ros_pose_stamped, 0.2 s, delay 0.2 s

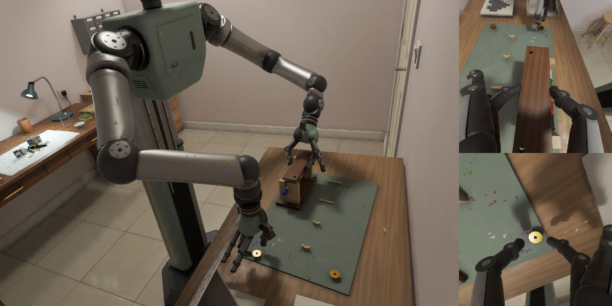R 475 -266 47, 1 0 -100, -39 -92 -1, 37, tips 0 -28 145, 23 103 129, 0 27 147, -23 103 129. L 493 80 132, -1 -75 -66, -100 1 0, 44, tips 0 32 144, 23 -89 140, 0 -29 146, -23 -84 143. Base. Camera 814 -811 762, -49 71 -51, 86 49 -15
right_pose: {position: {x: 0.4753, y: -0.2662, z: 0.0474}, orientation: {x: -0.980, y: 0.200, z: -0.003, w: 0.003}}
right_gripper: {position: 0.0368}
right_thumb: {thumb_x: 0.0000, thumb_y: -0.0278, thumb_z: 0.1449}
right_index: {index_x: 0.0230, index_y: 0.1026, index_z: 0.1291}
right_middle: {middle_x: 0.0000, middle_y: 0.0266, middle_z: 0.1468}
right_ring: {ring_x: -0.0230, ring_y: 0.1026, ring_z: 0.1290}
left_pose: {position: {x: 0.4929, y: 0.0805, z: 0.1322}, orientation: {x: 0.643, y: -0.647, z: 0.288, w: 0.293}}
left_gripper: {position: 0.0437}
left_thumb: {thumb_x: 0.0000, thumb_y: 0.0320, thumb_z: 0.1444}
left_index: {index_x: 0.0230, index_y: -0.0886, index_z: 0.1403}
left_middle: {middle_x: 0.0000, middle_y: -0.0294, middle_z: 0.1460}
left_ring: {ring_x: -0.0230, ring_y: -0.0835, ring_z: 0.1430}
base: {forward: 0.0000, left: 0.0000, turn_left: 0.000}

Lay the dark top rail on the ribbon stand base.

right_pose: {position: {x: 0.4753, y: -0.2661, z: 0.0475}, orientation: {x: -0.980, y: 0.201, z: -0.004, w: 0.003}}
right_thumb: {thumb_x: 0.0000, thumb_y: -0.0277, thumb_z: 0.1448}
right_index: {index_x: 0.0230, index_y: 0.1034, index_z: 0.1285}
right_middle: {middle_x: 0.0000, middle_y: 0.0267, middle_z: 0.1468}
right_ring: {ring_x: -0.0230, ring_y: 0.1028, ring_z: 0.1286}
left_pose: {position: {x: 0.4930, y: 0.0801, z: 0.1287}, orientation: {x: 0.643, y: -0.646, z: 0.288, w: 0.293}}
left_gripper: {position: 0.0292}
left_thumb: {thumb_x: 0.0000, thumb_y: 0.0116, thumb_z: 0.1385}
left_index: {index_x: 0.0230, index_y: -0.0895, index_z: 0.1396}
left_middle: {middle_x: 0.0000, middle_y: -0.0003, middle_z: 0.1360}
left_ring: {ring_x: -0.0230, ring_y: -0.0832, ring_z: 0.1432}
